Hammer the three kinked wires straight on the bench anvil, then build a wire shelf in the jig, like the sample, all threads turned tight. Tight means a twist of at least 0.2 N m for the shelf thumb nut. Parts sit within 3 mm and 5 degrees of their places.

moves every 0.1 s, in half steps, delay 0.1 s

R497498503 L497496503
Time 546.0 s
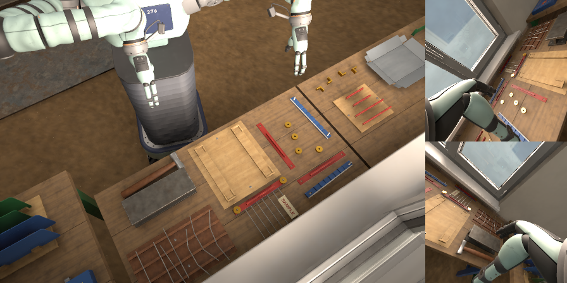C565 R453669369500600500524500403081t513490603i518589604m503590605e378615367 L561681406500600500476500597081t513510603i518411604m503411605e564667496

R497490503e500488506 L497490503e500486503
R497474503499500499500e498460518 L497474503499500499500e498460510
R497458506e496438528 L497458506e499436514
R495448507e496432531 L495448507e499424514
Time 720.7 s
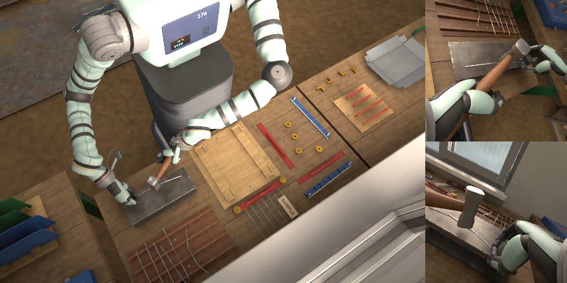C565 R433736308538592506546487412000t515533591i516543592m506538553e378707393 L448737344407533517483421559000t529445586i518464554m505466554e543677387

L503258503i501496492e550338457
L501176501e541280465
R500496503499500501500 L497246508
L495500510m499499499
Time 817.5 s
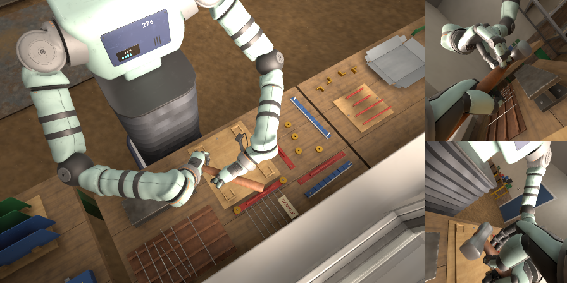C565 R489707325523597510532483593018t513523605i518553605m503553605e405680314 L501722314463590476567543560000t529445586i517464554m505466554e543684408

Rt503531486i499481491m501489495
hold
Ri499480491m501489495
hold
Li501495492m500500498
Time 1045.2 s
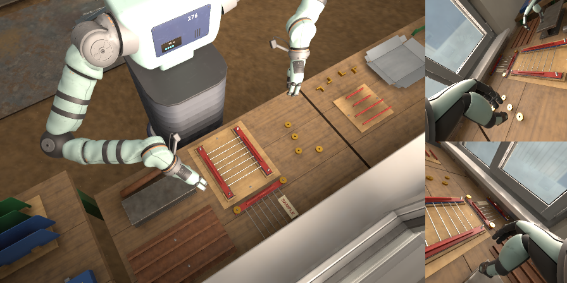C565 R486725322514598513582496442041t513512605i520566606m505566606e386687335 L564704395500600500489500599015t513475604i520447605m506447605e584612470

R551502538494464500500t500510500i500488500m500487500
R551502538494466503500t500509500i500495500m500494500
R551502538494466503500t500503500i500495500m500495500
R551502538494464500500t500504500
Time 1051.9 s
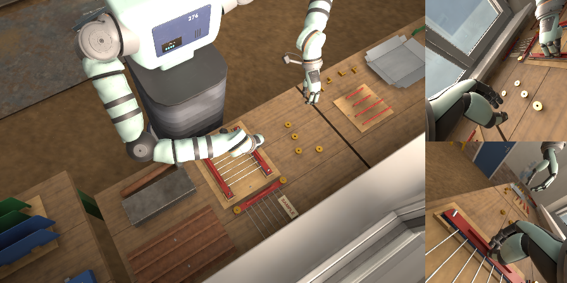C565 R534743357499600500585500552001t513533604i520546605m506546605e444691335 L579716390502600498472503596015t513475604i520447605m506447605e588652483

L455520465504516504500e509548459
L471510477503510503500e506528473
L486502491e502512487
L494498500500502500500
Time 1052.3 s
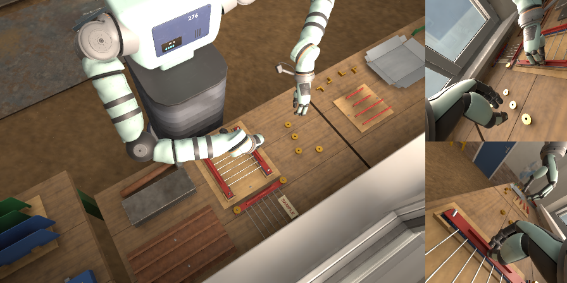C565 R534743357500600500585500552001t513533604i520546605m506546605e444691335 L572720385500600501480499598015t513475604i520447605m506447605e590659477

hold
hold
hold
hold
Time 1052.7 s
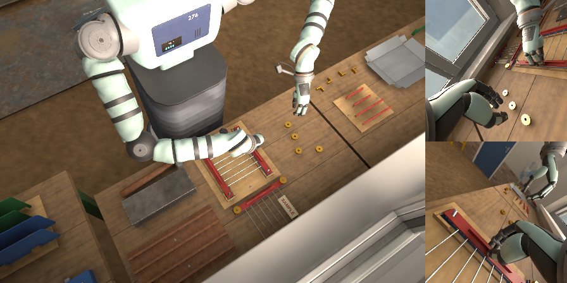C565 R534743357500600500585500552001t513533604i520546605m506546605e444691335 L572720385500600500480500598015t513475604i520447605m506447605e590659477

Rt501518493i498491497m499491495
L496498498
hold
hold
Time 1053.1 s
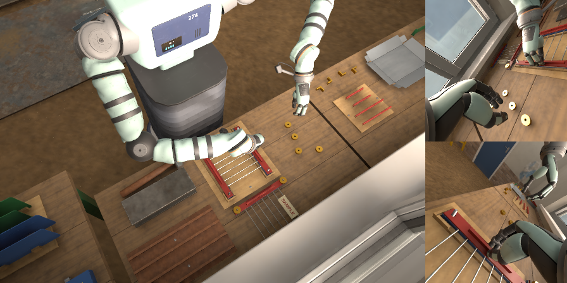C565 R534743357500600500585500552001t512533604i520546605m506546605e444691335 L572720385500600500480500598015t513475604i520447605m506447605e590660477

L497514500t500502500i500498500m500498500
L497534500t500507500i500492500m500492500
L499548501t500511500i500489500m500489500
L499556501
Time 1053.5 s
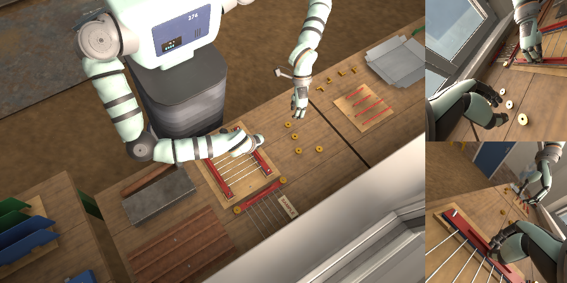C565 R534743357500600501585500552001t512533604i520546605m506546605e444691335 L572727385500600500480500598028t512481604i520440605m506440605e588665476

L499558501
L499556501
L497546500
L497534500
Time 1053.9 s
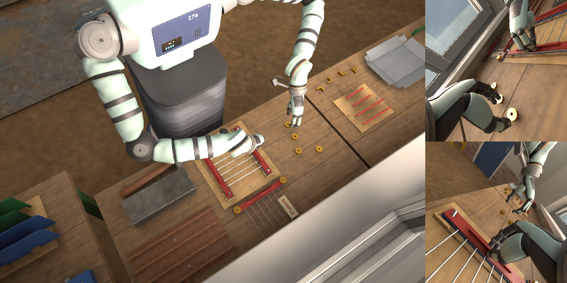C565 R534743357499600501585500552001t512533604i520546605m506546605e444691335 L572739385500600501480499598038t512486604i520436605m506435605e586673476

L497518500
hold
hold
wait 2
L501510501
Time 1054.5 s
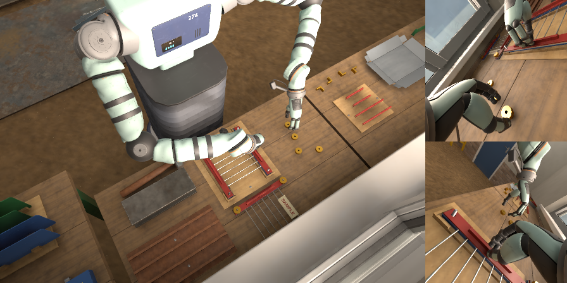C565 R534743357499600501585500552001t512533604i520546605m506546605e444691335 L571742385500600500480500598038t512486604i520436605m506435605e584676476

L503522500497500500500
L500524500
L499518501
L499510501
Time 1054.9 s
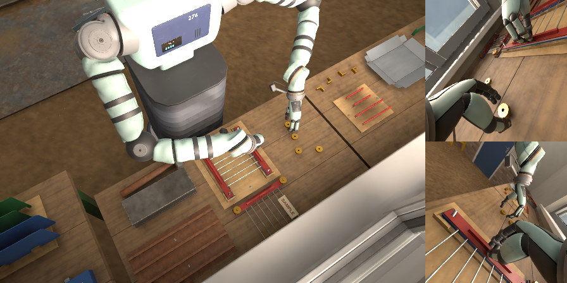C565 R534743357499600501585500552001t512533604i520546605m506546605e444691335 L572747385500600499480501598038t512486604i520436605m506435605e583679476

hold
hold
hold
Lt500495500i500505500m500505500
hold
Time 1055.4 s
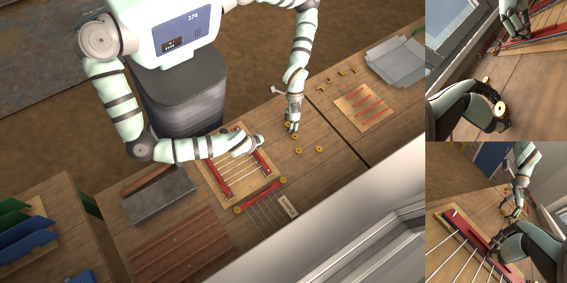C565 R534743357499600501585500552001t512533604i520546605m506546605e444691335 L572748385500600499480501598036t513485604i520437605m506436605e582680476

Lt500495500i500505500m500505500
Lt500496500i500505500m500505500
Lt500496500i500505500m500505500
Lt500496500i500505500m500506500
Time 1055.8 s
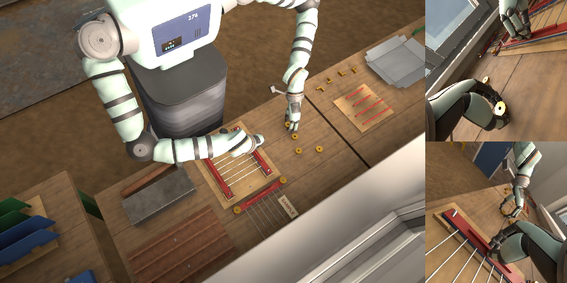C565 R534743357499600501585500552001t512533604i520546605m506546605e444691335 L572748385500600499480501598023t513479604i520444605m506443605e582680476

Lt500496500i500505500m500506500
Lt500501500i500499500m500503500
Lt501490498i500504499m499504498
Lt502479494i499509497m499508496
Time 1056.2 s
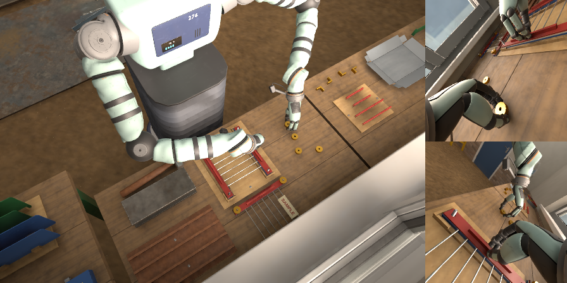C565 R534743357500600501585500552001t512533604i520546605m506546605e444691335 L572748385500600499480501598021t513479605i520445605m506447606e582680476

Lt502476492i499511496m499510495
Li498511496
L497486500t502477492i498513496m500511495
L497470500m500512495
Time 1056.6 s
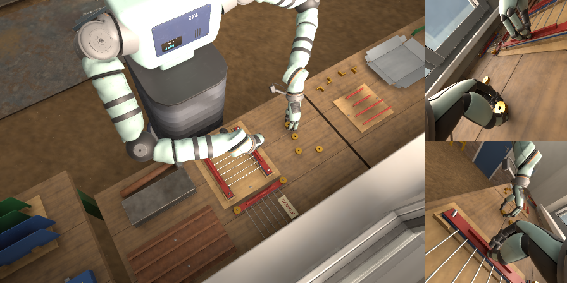C565 R534743357499600501585500552001t512533604i520546605m506546605e444691335 L572748385500600499480501598017t513476604i521446605m505447605e582679476

L497448500t502476491
L494426500
L475424496t503475490
L442438493500502500500t503474489i497514495m500513494
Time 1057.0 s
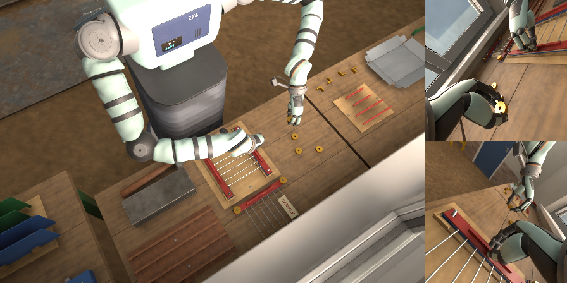C565 R534743357499600500585500552001t512533604i520546605m506546605e444691335 L570734385500600499480501598017t512476604i521447605m505447605e586672477

L417460489500504500500t503474490
L404482487501506501500m499513494
L399494487501506501500
L399496487500504500500
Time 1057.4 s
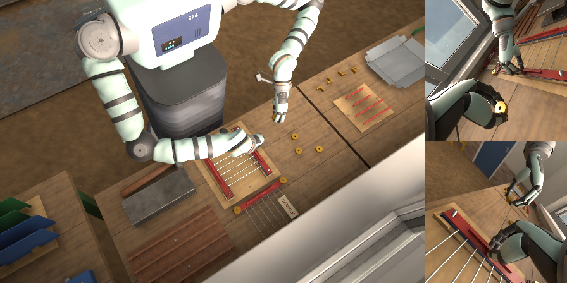C565 R534743357499600501585500552001t512533604i520546605m506546605e444691335 L553729382500600500483500599016t512476604i521447605m505447605e584678472

L402496487500506500500
L402498487
L409500489501504501500e456562445
L420506489500504500500e457550453
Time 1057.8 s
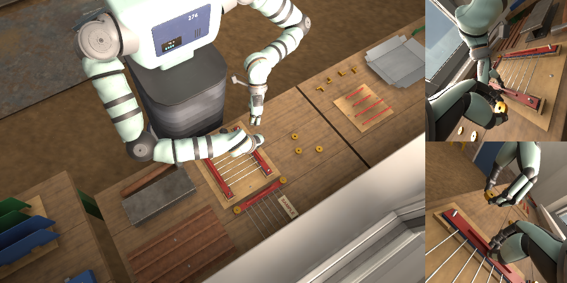C565 R534743357499600501585500552001t512533604i520546605m506546605e444691335 L531729379500600500487500599016t512476604i521447605m505447605e576694462

L441514491500504500500
L469524496
L487524501
hold
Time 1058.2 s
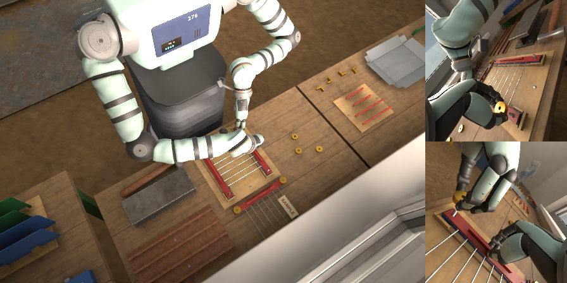C565 R534743357500600501585500552001t512533604i520546605m506546605e444691335 L520734378500600500489500599016t512476604i521447605m505447605e568703455

hold
Lt504474489
hold
hold
L501506501i496515494
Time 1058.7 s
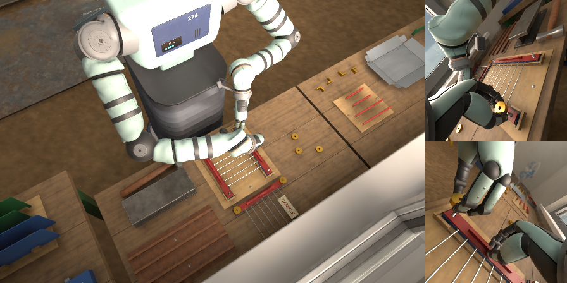C565 R534743357500600501585500552001t512533604i520546605m506546605e444691335 L521734378500600500489500599016t512476604i521447605m505447605e568703456

L504512502
L503512500
L500510500499500499500
L500506500
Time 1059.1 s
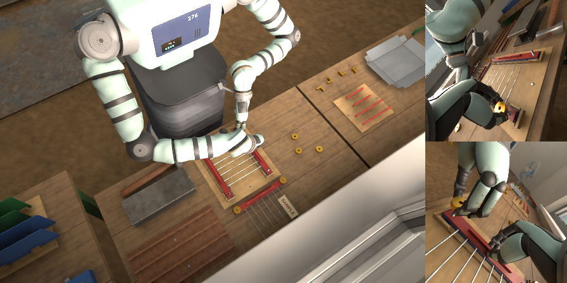C565 R534743357500600501585500552001t512533604i520546605m506546605e444691335 L521737378500600500489500599017t513476604i520446605m504447605e568703457

hold
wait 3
L497498500
L496500501
L496502501
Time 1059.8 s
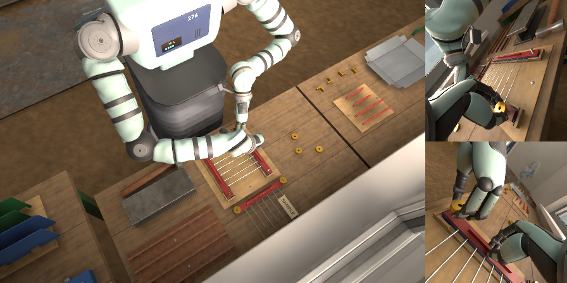C565 R534743357500600501585500552001t512533604i520546605m506546605e444691335 L521738378500600499489501599017t513476604i520446605m504447605e568703457

L499502501
L500502500
L500504500
Lt502475490
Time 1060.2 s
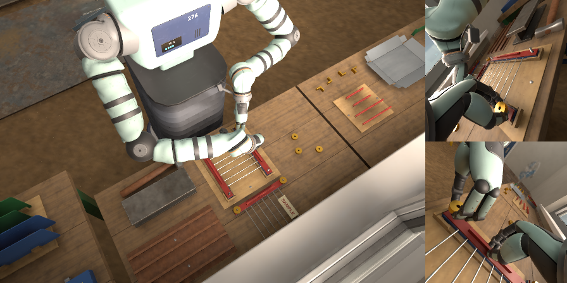C565 R534743357500600501585500552001t512533604i520546605m506546605e444691335 L521739378500600499489501599017t513476604i520446605m504447605e568703457

hold
hold
hold
hold
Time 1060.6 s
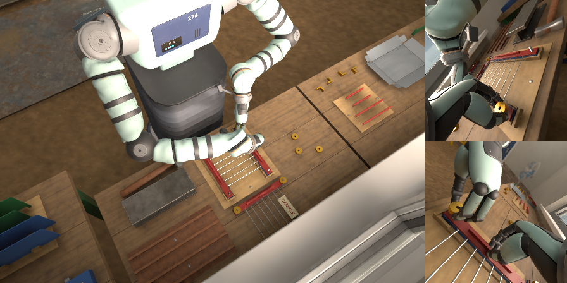C565 R534743357500600501585500552001t512533604i520546605m506546605e444691335 L521740378500600499489501599017t513476604i520446605m504447605e568703458

hold
L497506500
L497514500501506499500
L499508501501540499500
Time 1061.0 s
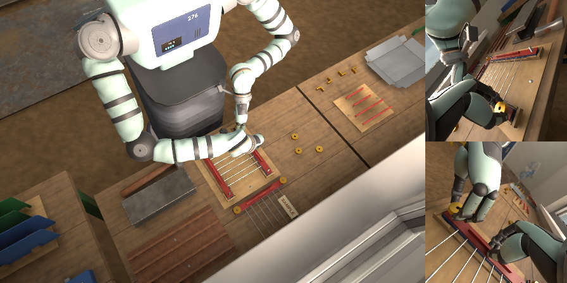C565 R534743357500600501585500552001t512533604i520546605m506546605e444691335 L521740378500600499489501599017t513476604i520446605m504447605e567703458

L499500501500574500500
L499500501501588501500
L499500501501584501500e569406445
L500498500501552501500
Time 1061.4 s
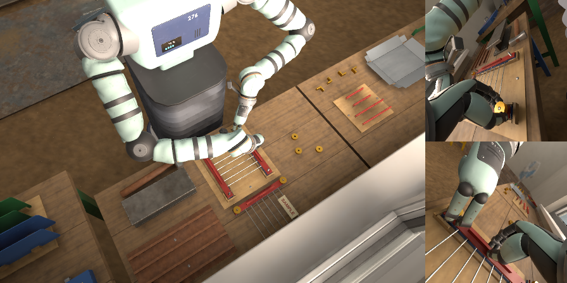C565 R534743357499600500585500552001t512533604i520546605m506546605e444691335 L521742378501600500542500591017t513476604i519447605m504448605e584685449

L500498500501518501500
Lt501474490m501511495
L500498503500500500500
hold
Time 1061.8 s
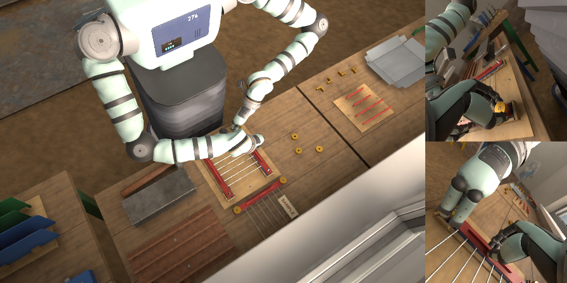C565 R534743357500600500585500552001t512533604i520546605m506546605e444691335 L521742378500600500556500583017t513476604i520446605m505448605e585682447

L499498501
hold
Rt500518492i499492496m498491495
hold
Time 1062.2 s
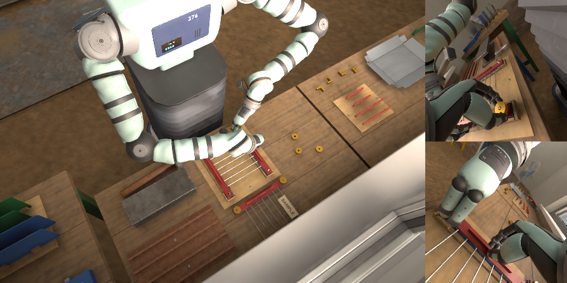C565 R534743357500600501585500552001t512533604i520546605m506546605e444691335 L521742378500600500555500583017t511476604i519446605m506447605e585682447

hold
Rt500517493i498492497m500492496
hold
Lt503478492i498513495m499510496
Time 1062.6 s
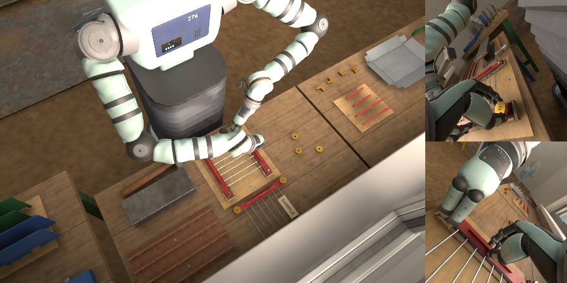C565 R534743357499600500585500552001t512533604i521546605m505547605e444691335 L521742378500600500555500583017t511476604i519446605m506447605e585682447

Lt501490498i499506499m499504499
Lt500501500i500499500m500499500
Lt500501500i500499500
Lt500501500i500498500m501499500
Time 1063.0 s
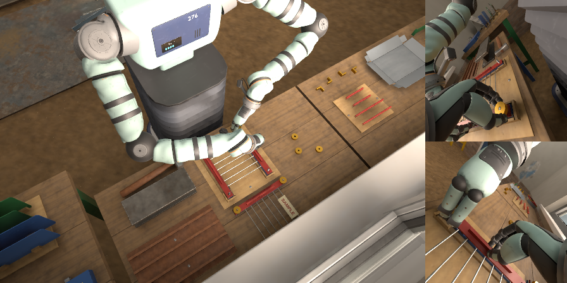C565 R534743357500600500585500552001t512533604i520546605m505547605e444691335 L521742378500600500555500583020t511478604i519445606m506445606e585682447

Lt500502500i500498500m500498500
Lt500504500i500496500m500495500
Lt501509500i500491500m500489499
Lt502513500i500486500m499485499
Lt502513500i500487500m499487500
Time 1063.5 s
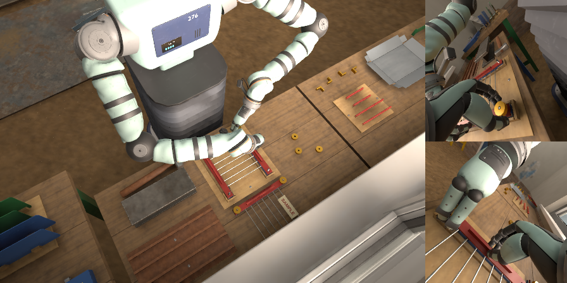C565 R534743357499600500585500552001t512533604i520546605m505547605e444691335 L521742378500600500555500583035t511484604i519437606m506437605e585682448

hold
hold
hold
hold
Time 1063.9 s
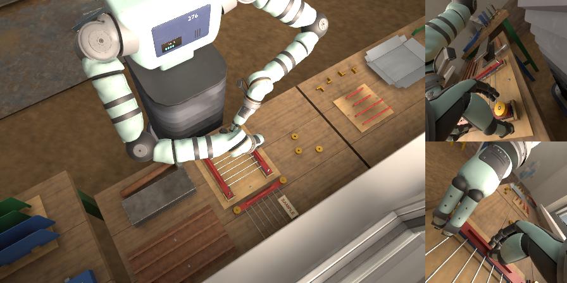C565 R534743357499600500585500552001t512533604i520546605m505547605e444691335 L521742378500600500555500583056t513495604i520427606m505427605e585682448

hold
L493498493
L487498482
L490498480
L497496479
